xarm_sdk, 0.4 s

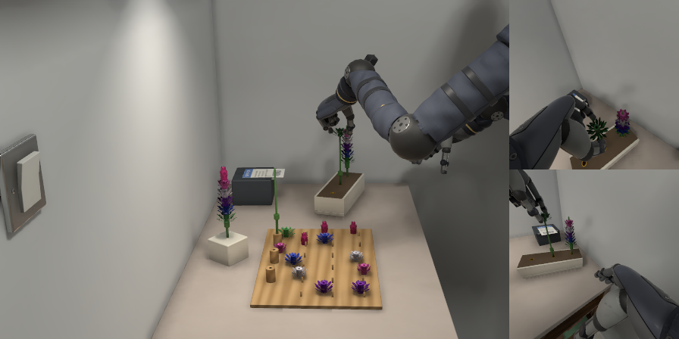R 335 -148 104, 34 37 -86, 78 -63 3, 96, tips 15 -12 123, 21 106 124, 4 106 125, -13 107 122, -28 104 102. L 558 -69 206, -9 -41 -91, -98 21 0, 25, tips 15 -20 124, 15 -75 125, 6 -45 63, -10 -43 56, -22 -41 51. Camera 115 1601 652, 36 -88 -30, -93 -37 -5
right.set_servo_cartesian([335.4, -147.5, 103.9, 178.1, -30.1, 51.8])
right.set_gripper_position(850)
right.move_thumb(15.0, -12.1, 123.1)
right.move_index(21.1, 105.7, 124.2)
right.move_middle(3.9, 106.3, 125.3)
right.move_ring(-12.5, 106.7, 121.6)
right.move_little(-28.2, 104.4, 102.2)
left.set_servo_cartesian([557.9, -69.2, 206.1, -180.0, -24.9, -102.3])
left.set_gripper_position(223)
left.move_thumb(15.5, -19.6, 124.4)
left.move_index(15.0, -74.5, 125.3)
left.move_middle(6.3, -45.1, 62.8)
left.move_ring(-9.7, -43.4, 55.5)
left.move_little(-21.8, -41.4, 51.1)

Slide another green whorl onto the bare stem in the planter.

right.set_servo_cartesian([335.3, -147.4, 104.0, 178.1, -30.1, 51.7])
right.move_thumb(14.9, -12.0, 123.1)
right.move_index(21.1, 105.6, 124.3)
left.set_servo_cartesian([558.0, -69.3, 158.7, -180.0, -24.9, -102.3])
left.set_gripper_position(86)
left.move_thumb(14.5, -31.6, 122.4)
left.move_index(16.9, -63.1, 123.1)
left.move_middle(6.4, -45.2, 62.7)
left.move_ring(-9.9, -42.8, 55.6)
left.move_little(-21.3, -40.9, 51.6)
